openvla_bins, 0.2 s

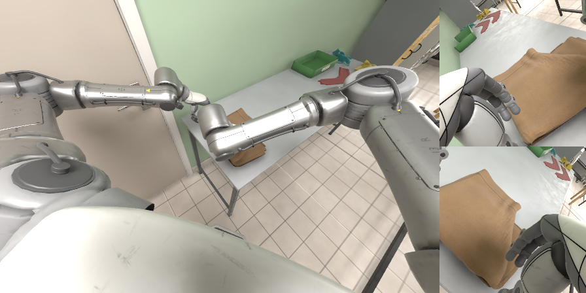R 38 2 604, -5 65 76, 71 -51 49, 40, tips 14 23 134, 25 79 135, 6 79 135, -11 79 132. L -84 -136 699, 0 58 81, -87 40 -29, 40, tips 14 -23 134, 25 -79 135, 6 -79 135, -11 -79 131. Base. Head 20 54. Camera 1459, 0 -58 -82

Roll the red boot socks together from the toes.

136 132 125 108 103 122 98 128 128 128 128 128 128 128 128 128 128 128 128 128 128 128 128 128 128 99 128 128 128 128 128 128 128 128 128 128 128 128 128 128 128 128 128
